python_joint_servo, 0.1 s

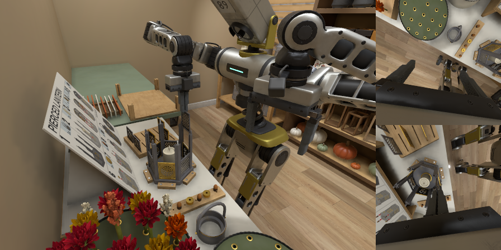R joints 113 19 -95 110 -68 82 2, 340 0 248, 1 7 -100, -100 5 0, 2. L joints 149 80 -119 120 -67 111 -126, 306 352 311, 0 1 -100, 22 -98 -1, 110. Torso joints 423. Base. Camera 654 588 546, -43 -76 -48, -87 49 0
right.servo_j([1.977, 0.339, -1.650, 1.919, -1.195, 1.425, 0.028])
right.gripper.move(0.002)
left.servo_j([2.599, 1.398, -2.073, 2.086, -1.169, 1.937, -2.205])
left.gripper.move(0.110)
torso.move(0.423)
base.move(0.000, 0.000, 0.000)

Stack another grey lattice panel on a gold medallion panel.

right.servo_j([1.974, 0.309, -1.663, 1.896, -1.192, 1.445, 0.030])
right.gripper.move(0.000)
left.servo_j([2.599, 1.397, -2.073, 2.087, -1.168, 1.936, -2.204])
